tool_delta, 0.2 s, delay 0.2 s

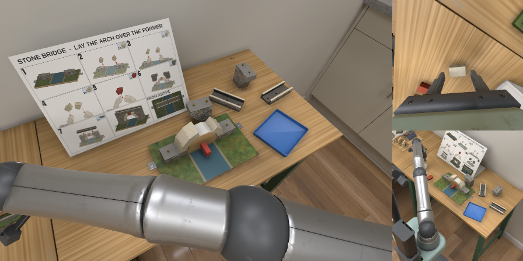R -255 547 155, 10 98 19, -88 0 47, 62. Camera 598, 3 82 56, 100 -3 0

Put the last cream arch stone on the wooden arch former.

R501499525
